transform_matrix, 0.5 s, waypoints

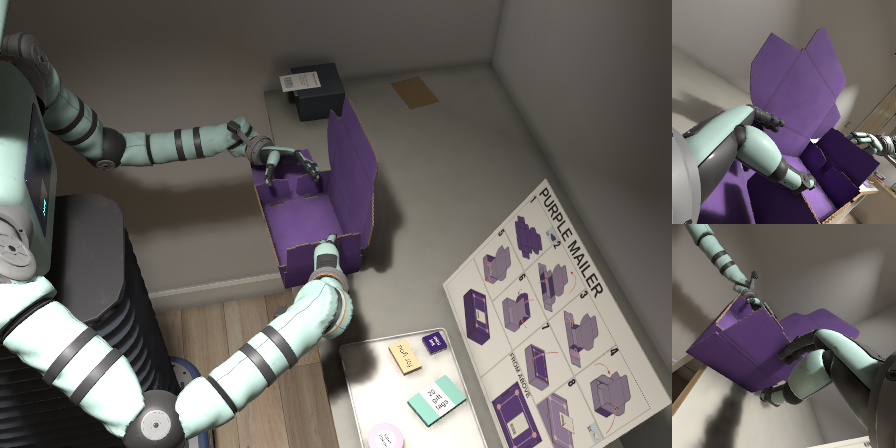R 540 -141 964, 25 42 -87, 15 88 46, 48, tips 13 9 105, 18 69 105, 4 69 105. L 510 125 928, -3 -100 -1, -99 3 -11, 80, tips 15 4 103, 18 -88 105, 3 -89 105. Base. Camera 392 -895 1956, 13 65 -75, 98 -21 0
right matrix: -0.958 0.147 0.246 0.540 0.242 0.876 0.417 -0.141 -0.154 0.460 -0.875 0.964; gripper: 0.048; thumb: 0.013 0.009 0.105; index: 0.018 0.069 0.105; middle: 0.004 0.069 0.105
left matrix: -0.110 -0.994 -0.028 0.510 -0.006 0.029 -1.000 0.125 0.994 -0.110 -0.009 0.928; gripper: 0.080; thumb: 0.015 0.004 0.103; index: 0.018 -0.088 0.105; middle: 0.003 -0.089 0.105
base: 0.000 0.000 0.000

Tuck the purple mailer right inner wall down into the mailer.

right matrix: -0.922 -0.033 0.385 0.546 0.094 0.948 0.305 -0.083 -0.375 0.317 -0.871 0.956; middle: 0.004 0.070 0.105
left matrix: -0.096 -0.995 -0.029 0.511 0.000 0.030 -1.000 0.125 0.995 -0.096 -0.002 0.923; thumb: 0.009 0.006 0.103; index: 0.018 -0.089 0.104; middle: -0.001 -0.090 0.104
